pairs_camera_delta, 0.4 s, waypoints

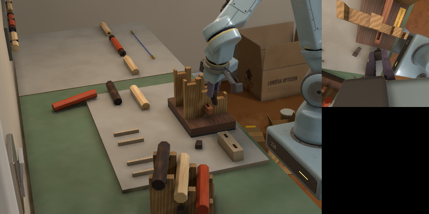R 142 -42 1433, -7 73 68, 70 -45 55, 13. Camera 751, -4 -89 -45

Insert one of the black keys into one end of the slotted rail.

position x=-10 y=-5 z=+21 rotation rx=+5.2 ry=+16.9 rz=+20.5 grip=-13
